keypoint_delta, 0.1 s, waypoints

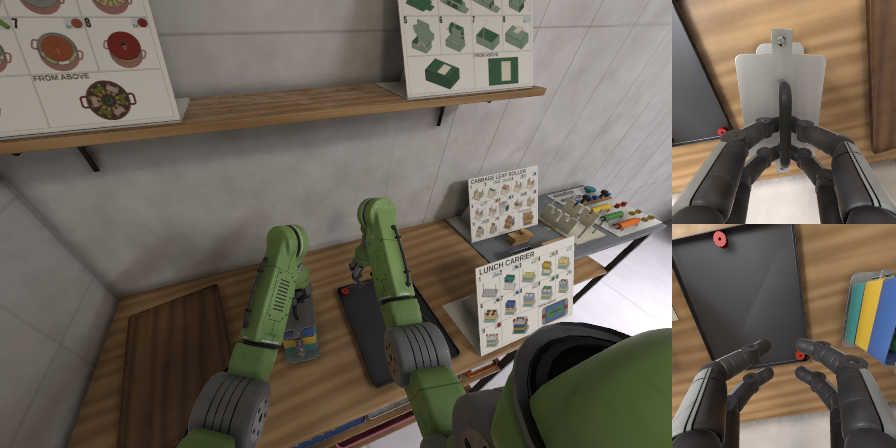R 99 628 483, 0 100 0, -99 0 -17, 27, tips 19 -21 147, 18 21 146, -18 21 147, -18 -21 147. L -122 643 430, -5 99 12, -99 -4 -12, 0, tips 18 8 145, 18 -2 144, -18 -4 145, -18 6 147. Base. Camera 1689, 0 65 76, 100 0 0

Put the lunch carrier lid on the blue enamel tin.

R500500500496500500505500501t500500500i500500500m500500500r500500500 L500500498500499504500499504t500481489i500525483m500528481r500469479 B500499500
